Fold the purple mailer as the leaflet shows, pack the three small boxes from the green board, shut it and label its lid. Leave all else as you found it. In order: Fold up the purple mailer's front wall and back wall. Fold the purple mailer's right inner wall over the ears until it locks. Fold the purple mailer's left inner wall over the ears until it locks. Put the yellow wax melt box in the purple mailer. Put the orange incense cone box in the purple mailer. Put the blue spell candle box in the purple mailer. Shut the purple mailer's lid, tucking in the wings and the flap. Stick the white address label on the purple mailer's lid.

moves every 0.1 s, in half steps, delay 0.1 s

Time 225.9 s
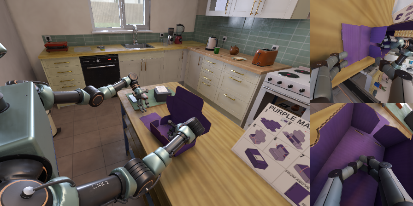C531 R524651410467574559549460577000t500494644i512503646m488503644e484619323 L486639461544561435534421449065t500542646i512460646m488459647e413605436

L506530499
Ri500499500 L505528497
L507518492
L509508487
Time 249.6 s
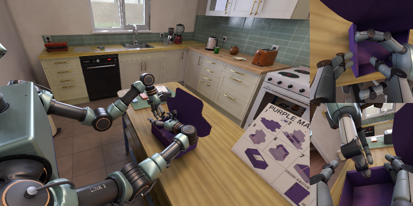C531 R508631423447520582585514552112t500435645i512564647m488563647e481623322 L510631425535591477543463418041t500530645i512471646m488472646e433619402

L517508476
L507524492
L501532502
L500532504
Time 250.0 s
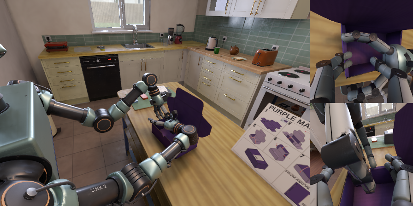C531 R508631423446520582584514552113t500435645i512564647m488565647e481623322 L514630420536591478543463417042t500530645i512471646m488470646e435618398

L499536503m500498501
L498542501
L499542498m500492504
Rm500507497 L501538497496500502500m500487505
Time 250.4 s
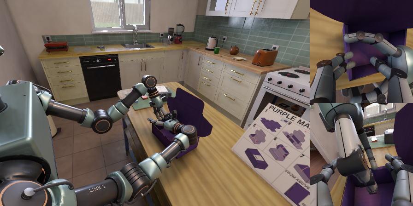C531 R508631423446520582584514552114t500435645i512564647m488567646e481623322 L514633421537591480542464417035t500530645i512475645m488480642e434619398

Rm500506497 Li500493502m500483506
Rm500505498 L501534497i500491503m500480507
Li500490503m500477508
Rm500504499 Li500489503m500474508
Rm500503499 L501532497i500489503m500472507
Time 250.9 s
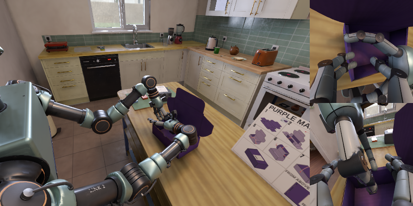C531 R508631423446520582584514552114t500435645i512564647m488568645e481623322 L514633421537591480542465416034t500530645i512476645m488482642e434620398

L500514500i500488503m500470507
R503518501m500502500 L500492500i500488502m500469506
R504502498m500502500 L499478503m500469504
R505484491m500502500 L499470503i500499499m500475501
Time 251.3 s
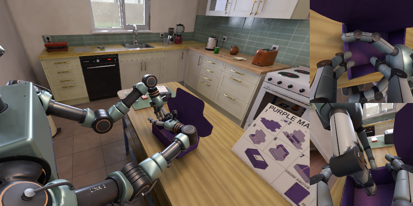C531 R509631423446520582584515552114t500435645i512564647m488567646e481623322 L514631420536591479542465417043t500530645i512467648m488472648e435618398

R518468467m500501500 L496472502494498496500i500505499m500487499
R532456442m500499500 L495476498489498496500i500507499m500498499
R544456424498500501500m500497501 L495486494487496495500m500516498
R548462420499500498500m500497501 L497490495485496496500m500520498
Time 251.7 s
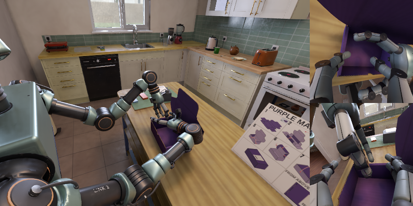C531 R513626417446522581584519551114t500434645i512564647m488568646e483624319 L514626421537590476543460419054t500530645i512468647m488450649e435617400

R534478446m500497501 L497496499489498496500m500516498
R512492479 L498498501
Rm500499500
L497500499
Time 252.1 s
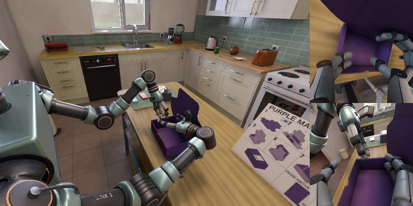C531 R520621406446523581584519550113t500434645i512564647m488565647e488625313 L514625420539587470543454423043t500530645i512471647m488469647e434617402

hold
hold
L496498497
R498500501
hold
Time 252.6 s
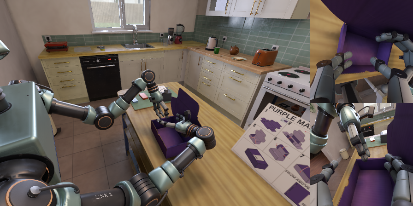C531 R520621407446522581584519551112t500435645i512564647m488564647e488625313 L514625420539587470543454423042t500530645i512471647m488470647e434617402

R497500499
hold
hold
R476504463502502499500 L488498541505488502500t500509500i500492500m500492500
R453510429505504496500 L480494585509478505500t500512500i500489500m500489500
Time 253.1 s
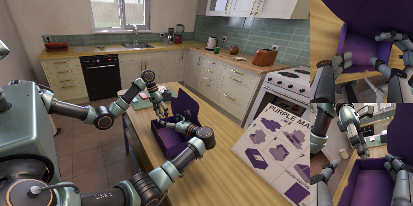C531 R520621406446522581584519551112t500435645i512564647m488564647e488625313 L514625421539587470543454423043t500530645i512470647m488470647e434617402

R437516406505506496500 L475490611512472507500
R432514399505506496500 L474486618514470507500
R432518395507506497500 L473476615514466507500
R431520393507506497500 L472460613517464507500
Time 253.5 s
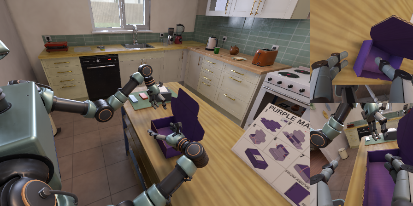C531 R507624387451522585587514547112t500435645i512564647m488564647e477640299 L509623445539591486561463430064t500541645i512460647m488460647e431613412

R432522395507504497500 L470438601517466507500
R430526396507504497500 L468418586517466507500
R435534400505504497500 L467404571518466505500
R435542400505506496500 L467394566519466502500
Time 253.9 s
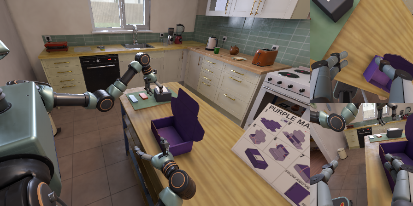C531 R493630366456519588590509543112t500435645i512564647m488564647e463648272 L503610466535593506579474444065t500542645i512460647m488460647e430603422

R437546404506506495500 L467394562519468502500
R437552404507506497500 L468390564519468502500
R437554406507504497500 L468390564516468506500
R437556406506506495500 L468390564511468510500
